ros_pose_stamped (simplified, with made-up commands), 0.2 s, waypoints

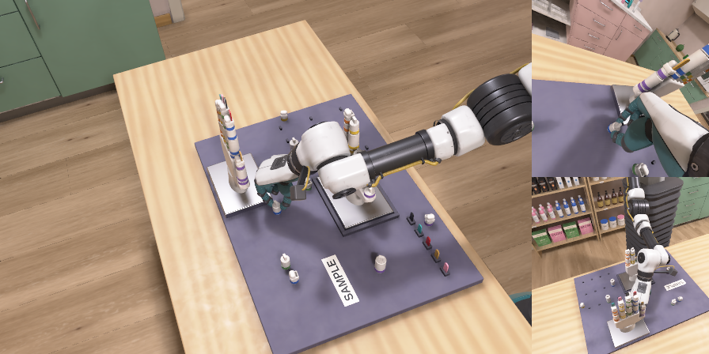R 589 -500 885, 0 0 -100, 64 -77 0, 4, tips 16 32 124, 16 59 125, 6 44 72, -10 40 63, -21 39 58. Base. Camera 873 133 1783, -25 -60 -76, -87 48 -9
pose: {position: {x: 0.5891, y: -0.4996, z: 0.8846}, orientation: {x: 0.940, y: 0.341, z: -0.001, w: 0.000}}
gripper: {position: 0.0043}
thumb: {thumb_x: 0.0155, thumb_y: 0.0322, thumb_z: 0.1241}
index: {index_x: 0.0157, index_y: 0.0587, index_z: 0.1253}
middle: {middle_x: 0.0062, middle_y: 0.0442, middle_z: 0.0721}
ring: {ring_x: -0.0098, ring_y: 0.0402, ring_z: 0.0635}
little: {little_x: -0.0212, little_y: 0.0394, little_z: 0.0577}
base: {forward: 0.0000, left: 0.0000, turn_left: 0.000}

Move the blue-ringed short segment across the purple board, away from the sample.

pose: {position: {x: 0.5856, y: -0.4949, z: 0.9040}, orientation: {x: 0.940, y: 0.341, z: 0.000, w: 0.001}}
gripper: {position: 0.0000}
thumb: {thumb_x: 0.0163, thumb_y: 0.0421, thumb_z: 0.1212}
index: {index_x: 0.0178, index_y: 0.0477, index_z: 0.1223}
middle: {middle_x: 0.0062, middle_y: 0.0441, middle_z: 0.0692}
ring: {ring_x: -0.0098, ring_y: 0.0402, ring_z: 0.0606}
little: {little_x: -0.0200, little_y: 0.0394, little_z: 0.0561}
